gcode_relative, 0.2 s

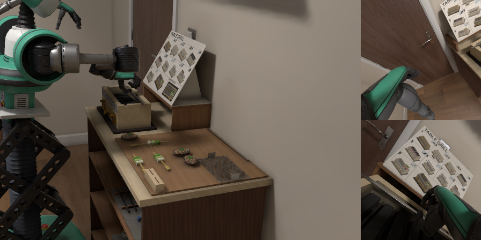R 504 4 955, 43 -8 -90, 89 -12 44, 5, tips 18 32 107, 18 61 108, 7 44 74, -10 40 65, -22 39 58. L 364 498 1188, 0 0 -100, -100 0 0, 96, tips 15 12 123, 21 -106 124, 4 -106 125, -13 -107 122, -28 -104 102. Base. Camera -363 -1726 1525, 51 79 -34, 84 -53 5

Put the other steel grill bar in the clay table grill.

T1 G91 G1 X0.3 Y0.3 Z5.1
T1 M100 (little) 0.8 -0.2 0.9
